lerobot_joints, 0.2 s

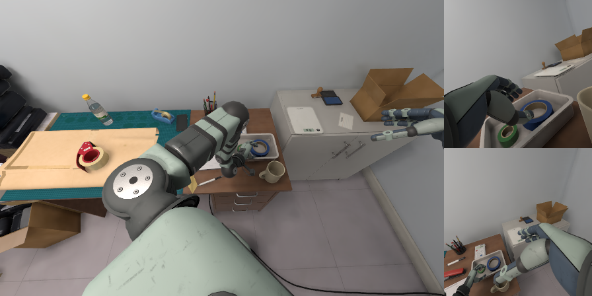R joints 143 45 60 113 32 -11 14, 502 -51 540, -5 75 -66, 100 -2 -9, 81, tips 13 -10 103, 18 89 104, 3 90 105, -11 90 102. L joints 86 6 -5 98 -39 88 -2, 526 213 113, 68 -26 -69, -71 -48 -51, 39, tips 13 -14 104, 18 -65 105, 4 -65 105, -10 -66 102. Torso joints 825. Camera 107 48 798, 39 37 -84, 68 -73 0
{"right_j1.pos": 143.5, "right_j2.pos": 44.6, "right_j3.pos": 59.8, "right_j4.pos": 113.2, "right_j5.pos": 32.1, "right_j6.pos": -11.3, "right_j7.pos": 13.9, "right_grip.pos": 100, "right_thumb_x.pos": 12.5, "right_thumb_y.pos": -10.3, "right_thumb_z.pos": 103.3, "right_index_x.pos": 17.8, "right_index_y.pos": 89.0, "right_index_z.pos": 104.3, "right_middle_x.pos": 3.3, "right_middle_y.pos": 89.6, "right_middle_z.pos": 105.3, "right_ring_x.pos": -10.6, "right_ring_y.pos": 89.9, "right_ring_z.pos": 102.2, "left_j1.pos": 85.9, "left_j2.pos": 5.6, "left_j3.pos": -4.9, "left_j4.pos": 97.9, "left_j5.pos": -38.9, "left_j6.pos": 87.8, "left_j7.pos": -2.2, "left_grip.pos": 48, "left_thumb_x.pos": 12.7, "left_thumb_y.pos": -14.0, "left_thumb_z.pos": 104.2, "left_index_x.pos": 17.6, "left_index_y.pos": -65.4, "left_index_z.pos": 105.1, "left_middle_x.pos": 3.6, "left_middle_y.pos": -65.5, "left_middle_z.pos": 105.1, "left_ring_x.pos": -10.3, "left_ring_y.pos": -66.5, "left_ring_z.pos": 102.1, "t1.pos": 825.1}

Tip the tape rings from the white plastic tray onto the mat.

{"right_j1.pos": 143.5, "right_j2.pos": 44.6, "right_j3.pos": 59.8, "right_j4.pos": 113.2, "right_j5.pos": 32.1, "right_j6.pos": -11.3, "right_j7.pos": 13.9, "right_grip.pos": 100, "right_thumb_x.pos": 12.5, "right_thumb_y.pos": -10.3, "right_thumb_z.pos": 103.3, "right_index_x.pos": 17.8, "right_index_y.pos": 89.0, "right_index_z.pos": 104.3, "right_middle_x.pos": 3.3, "right_middle_y.pos": 89.6, "right_middle_z.pos": 105.3, "right_ring_x.pos": -10.6, "right_ring_y.pos": 89.9, "right_ring_z.pos": 102.2, "left_j1.pos": 83.0, "left_j2.pos": 5.7, "left_j3.pos": -2.6, "left_j4.pos": 93.6, "left_j5.pos": -37.2, "left_j6.pos": 88.3, "left_j7.pos": -3.4, "left_grip.pos": 49, "left_thumb_x.pos": 12.7, "left_thumb_y.pos": -13.4, "left_thumb_z.pos": 104.4, "left_index_x.pos": 17.5, "left_index_y.pos": -65.7, "left_index_z.pos": 105.1, "left_middle_x.pos": 3.6, "left_middle_y.pos": -65.4, "left_middle_z.pos": 104.8, "left_ring_x.pos": -10.3, "left_ring_y.pos": -66.4, "left_ring_z.pos": 102.1, "t1.pos": 825.2}
